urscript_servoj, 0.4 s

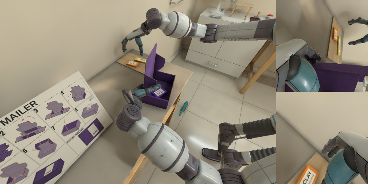R joints 85 38 -46 87 39 -77 36, 906 -252 923, 2 0 -100, 100 -4 2, 108, tips 21 -6 153, 30 122 155, 6 122 154. L joints 60 25 -21 86 97 -82 55, 719 43 910, -53 -85 1, -67 42 61, 119, tips 22 14 152, 30 -129 154, 6 -130 155. Torso joints 417. Base. Camera 640 544 1416, 18 -65 -74, -96 -29 2
servoj([1.4874, 0.6613, -0.8056, 1.5258, 0.6843, -1.3431, 0.6252]) # right
rq_move(24) # right
set_thumb([0.021, -0.006, 0.153]) # right
set_index([0.030, 0.122, 0.155]) # right
set_middle([0.006, 0.122, 0.154]) # right
servoj([1.0451, 0.4300, -0.3613, 1.5010, 1.7010, -1.4272, 0.9516]) # left
rq_move(0) # left
set_thumb([0.022, 0.014, 0.152]) # left
set_index([0.030, -0.129, 0.154]) # left
set_middle([0.006, -0.130, 0.155]) # left
set_torso([0.417])
set_base([0.000, 0.000, 0.0000])

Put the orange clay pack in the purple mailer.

servoj([1.4931, 0.6348, -0.8098, 1.5063, 0.6140, -1.3782, 0.7164]) # right
set_base([0.000, 0.000, -0.0001])
